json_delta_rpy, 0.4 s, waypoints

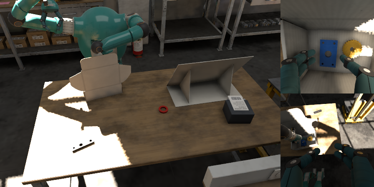R 402 -261 360, 57 0 -82, -1 -100 0, 36, tips 0 -27 145, 12 26 147, -12 26 147. L 543 -5 46, 11 10 -99, 16 -98 -9, 63, tips 0 42 145, 12 -38 147, -12 -38 146. Base. Camera 1646 15 902, -74 13 -66, 18 98 0

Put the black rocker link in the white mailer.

{"right": {"position": {"x": -0.1, "y": 0.2, "z": -0.1}, "rotation": {"roll": 0.0, "pitch": -0.2, "yaw": 0.0}, "thumb": {"thumb_x": 0.0, "thumb_y": -0.5, "thumb_z": -0.1}, "index": {"index_x": 0.0, "index_y": 0.4, "index_z": 0.4}, "middle": {"middle_x": 0.0, "middle_y": 0.1, "middle_z": -0.1}}, "left": {"position": {"x": -9.8, "y": -2.7, "z": 85.6}, "rotation": {"roll": 0.4, "pitch": -0.4, "yaw": 0.1}, "thumb": {"thumb_x": 0.0, "thumb_y": -1.2, "thumb_z": 0.0}, "index": {"index_x": 0.0, "index_y": -1.0, "index_z": 0.0}, "middle": {"middle_x": 0.0, "middle_y": -0.9, "middle_z": 0.0}}, "base": {"forward": 0.1, "left": 0.0, "turn_left": 0.0}}
